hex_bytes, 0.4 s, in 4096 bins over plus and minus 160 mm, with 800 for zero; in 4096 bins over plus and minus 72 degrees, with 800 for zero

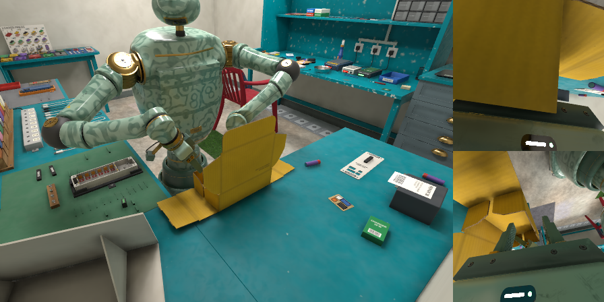R -108 479 685, 41 86 29, -55 -1 83, 55. L 127 547 729, 44 69 -58, 80 1 60, 2. Base. Camera 578, 0 53 85, 100 1 0

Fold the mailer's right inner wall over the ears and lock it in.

90A8DE54E86B798B0A7F47FA81C80484C8017A6FEE800800800
